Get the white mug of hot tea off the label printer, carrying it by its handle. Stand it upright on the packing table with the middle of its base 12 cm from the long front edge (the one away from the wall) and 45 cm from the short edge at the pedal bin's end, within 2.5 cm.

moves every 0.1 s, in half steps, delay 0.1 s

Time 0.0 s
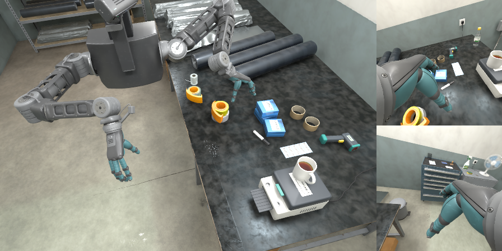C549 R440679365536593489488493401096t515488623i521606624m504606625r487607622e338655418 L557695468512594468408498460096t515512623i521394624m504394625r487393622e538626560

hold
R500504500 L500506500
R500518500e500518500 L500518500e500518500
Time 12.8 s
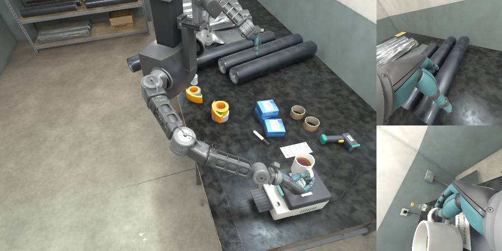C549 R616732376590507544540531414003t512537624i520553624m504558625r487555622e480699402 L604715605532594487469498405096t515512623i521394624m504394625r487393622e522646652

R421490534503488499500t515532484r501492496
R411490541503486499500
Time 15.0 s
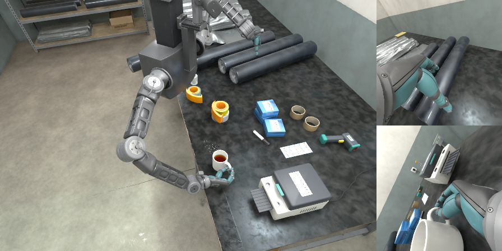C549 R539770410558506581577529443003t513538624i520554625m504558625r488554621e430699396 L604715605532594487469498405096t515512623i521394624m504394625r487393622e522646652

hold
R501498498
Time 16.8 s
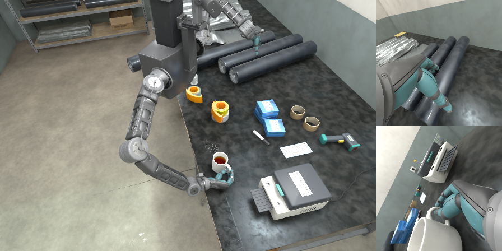C549 R539773410558507581577527442004t514537624i521556625m503558625r487553621e432701396 L604715605532594487469498405096t515512623i521394624m504394625r487393622e522646652

Rt500496500i499504500m499504500r500504500
Rt501494499i500508500m500508500r500507499
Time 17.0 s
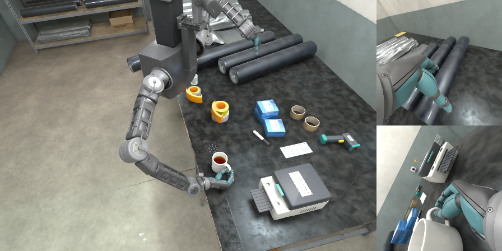C549 R539773410558506581577528443010t514534625i520557625m503559625r487554621e432701396 L604715605532594487469498405096t515512623i521394624m504394625r487393622e522646652

Rt501495499m500505500r500509500
Rt502496499m501502500r500508501
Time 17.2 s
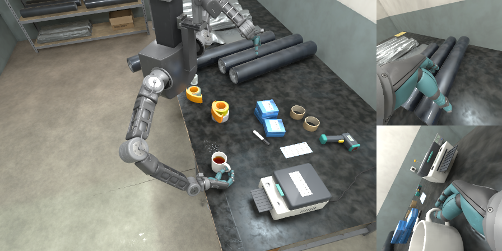C549 R539773410558506581577528443018t514530624i520562625m503564625r487559621e432701396 L604715605532594487469498405096t515512623i521394624m504394625r487393622e522646652

Rt501499500
R496500498
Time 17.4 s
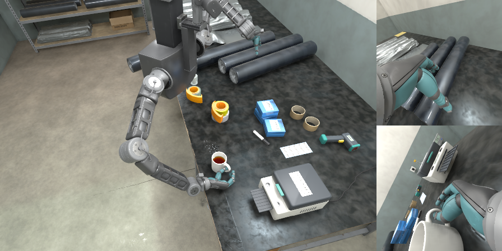C549 R539773409558507581577528443020t515529624i521564625m504564625r487564621e432701396 L604715605532594487469498405096t515512623i521394624m504394625r487393622e522646652

R491500491t500501501
R481498480
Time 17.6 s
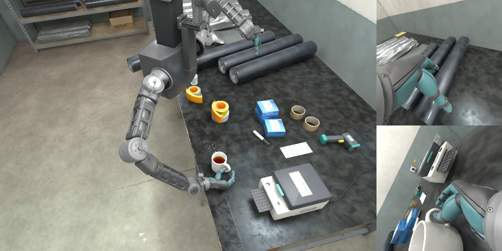C549 R539773409558506581577528443020t515529624i521564625m504564625r487564622e431701396 L604715605532594487469498405096t515512623i521394624m504394625r487393622e522646652

R468496468
R465496466
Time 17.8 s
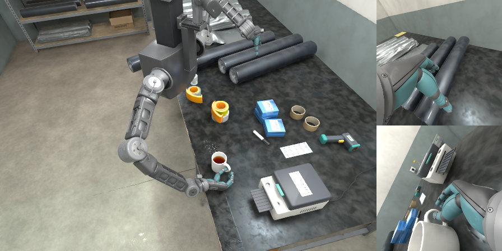C549 R536773406558507581577528442019t515529625i521564625m504564625r487564622e430700396 L604715605532594487469498405096t515512623i521394624m504394625r487393622e522646652

R470498473
R483498484
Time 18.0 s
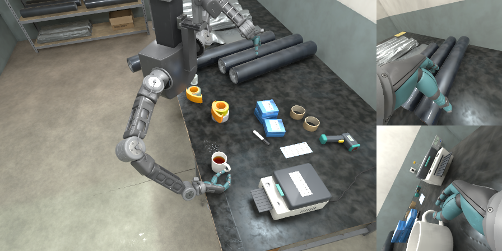C549 R532773403558507581577528442019t515530625i521564625m504564625r487564622e428699396 L604715605532594487469498405096t515512623i521394624m504394625r487393622e522646652

R494500493
R498500499
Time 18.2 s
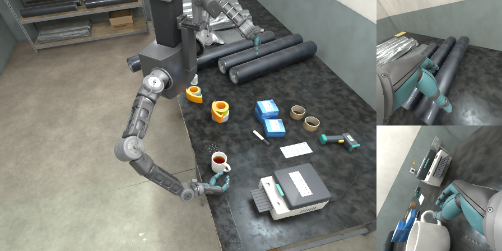C549 R531772402558507581577528442019t515530625i521564625m504564625r487564622e428699396 L604715605532594487469498405096t515512623i521394624m504394625r487393622e522646652

hold
hold
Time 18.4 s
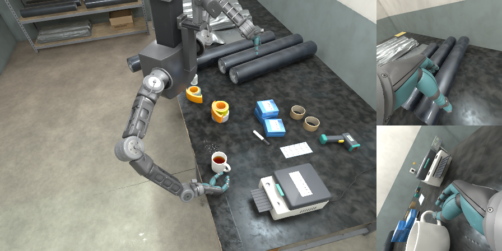C549 R531773402558507581577528443019t515530625i521564625m504564625r487564622e427699396 L604715605532594487469498405096t515512623i521394624m504394625r487393622e522646652

R499492493t500488500i500512500m500512500r501510500
R499480484t500476500i500523500m500524500r500524500
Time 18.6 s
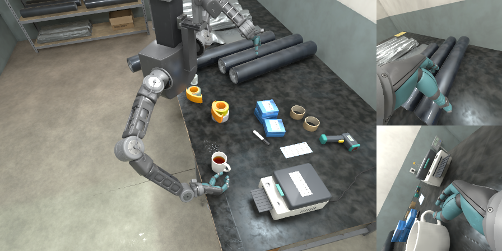C549 R531772401558507581577528443023t515528625i521566625m504566625r487566622e427698396 L604715605532594487469498405096t515512623i521394624m504394625r487393622e522646652

R497458472i500522500
R497436463
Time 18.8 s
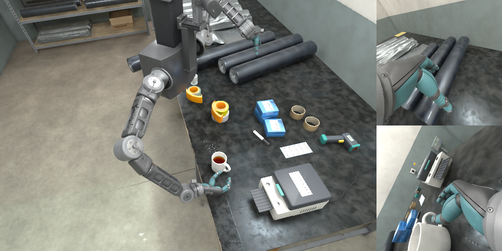C549 R531768399558507581577528443058t515511625i521583625m504584626r487584622e426697396 L604715605532594487469498405096t515512623i521394624m504394625r487393622e522646652

R500420461
R506412463
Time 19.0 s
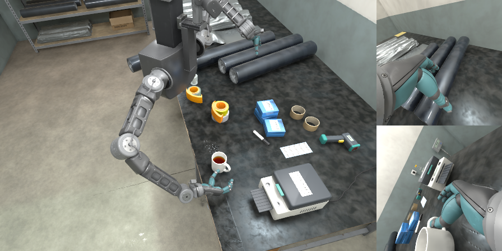C549 R531760395558507581577528442066t515506625i521587625m504588625r487588622e422693397 L604715605532594487469498405096t515512623i521394624m504394625r487393622e522646652

R510416469
R508428473
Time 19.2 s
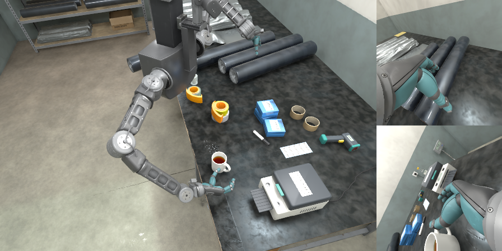C549 R532751391558507581577528442067t515506625i521588625m504588625r487588622e419690397 L604715605532594487469498405096t515512623i521394624m504394625r487393622e522646652

R506450483
R504468491
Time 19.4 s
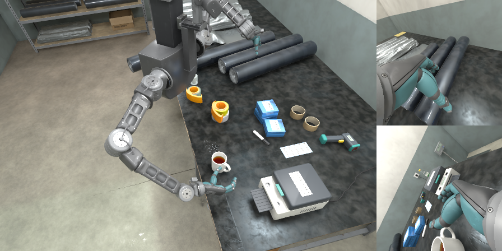C549 R532745389558507581577528442067t515505625i521588625m504588625r487588622e417689398 L604715605532594487469498405096t515512623i521394624m504394625r487393622e522646652

R502486496
R501496498
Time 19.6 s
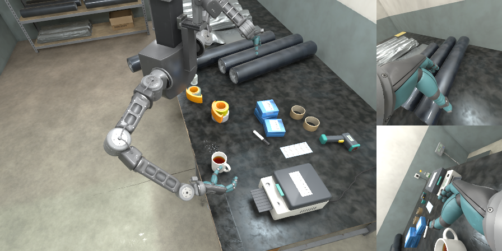C549 R533743389558507581577528442067t515505625i521588625m504588625r487588622e417688398 L604715605532594487469498405096t515512623i521394624m504394625r487393622e522646652

hold
hold
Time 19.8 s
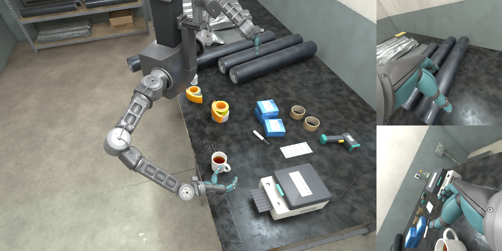C549 R533743388558507581577528442067t515505625i521588625m504588625r487588622e417688398 L604715605532594487469498405096t515512623i521394624m504394625r487393622e522646652

hold
hold
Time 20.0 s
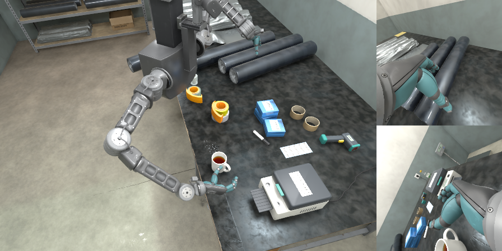C549 R533743388558506581577528442067t515505625i521588625m504588625r487588622e417688398 L604715605532594487469498405096t515512623i521394624m504394625r487393622e522646652

hold
hold
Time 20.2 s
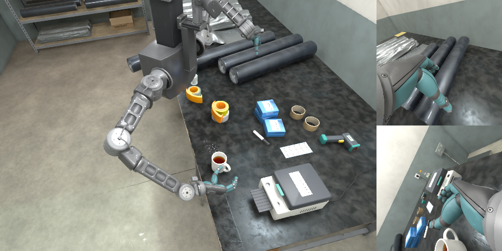C549 R533743388558506581577528442067t515505625i521588625m504588625r487588622e417688398 L604715605532594487469498405096t515512623i521394624m504394625r487393622e522646652

hold
hold
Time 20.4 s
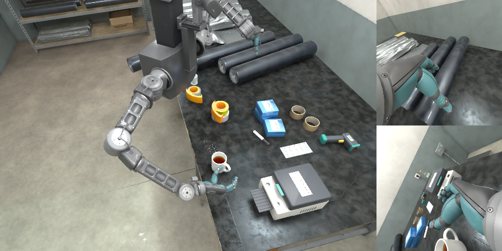C549 R533743388558506581577528442067t515505625i521588625m504588625r487588622e417689398 L604715605532594487469498405096t515512623i521394624m504394625r487393622e522646652

hold
hold
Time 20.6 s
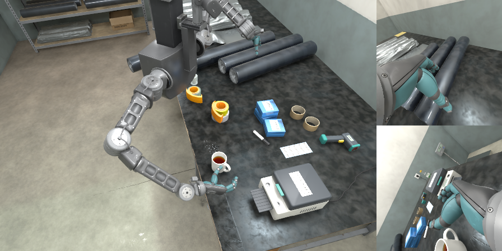C549 R533743388558506581577528442067t515505625i521588625m504588625r487588622e417689398 L604715605532594487469498405096t515512623i521394624m504394625r487393622e522646652

hold
hold
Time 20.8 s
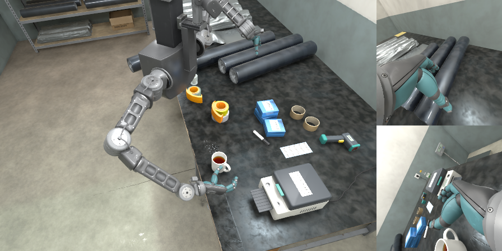C549 R533743389558506581577528443067t515505625i521588625m504588625r487588622e417689398 L604715605532594487469498405096t515512623i521394624m504394625r487393622e522646652

hold
hold
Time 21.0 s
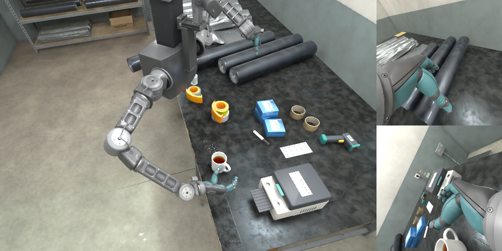C549 R533743389558506581577528443067t515505625i521588625m504588625r487588622e417689398 L604715605532594487469498405096t515512623i521394624m504394625r487393622e522646652

hold
hold
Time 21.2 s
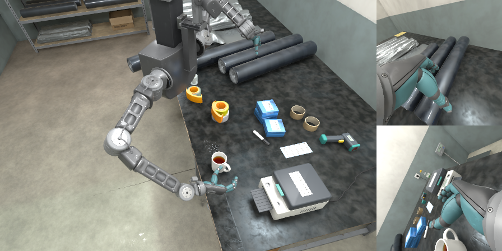C549 R533743389558506581577528443067t515505625i521588625m504588625r487588622e417689398 L604715605532594487469498405096t515512623i521394624m504394625r487393622e522646652

done
